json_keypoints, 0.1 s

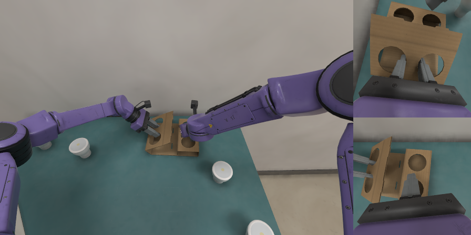R 558 -41 100, 58 13 -80, 25 -97 3, 0. L 585 102 56, -1 -67 -75, -100 3 0, 34. Base. Camera 128 2 641, 68 1 -73, 2 -100 0
{"right": {"points": [487.7, -56.5, 196.7, 555.1, -31.6, 100.0, 560.0, -51.0, 100.6]}, "left": {"points": [586.5, 182.2, 145.2, 557.8, 102.9, 55.7, 611.6, 101.5, 55.9]}, "base": [0.0, 0.0, 0.000]}

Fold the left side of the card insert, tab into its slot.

{"right": {"points": [450.8, -43.8, 195.7, 535.7, -24.1, 112.7, 538.2, -43.9, 112.9]}, "left": {"points": [587.4, 181.2, 143.8, 563.0, 102.0, 54.2, 607.3, 100.8, 54.2]}, "base": [0.2, 0.0, 0.000]}
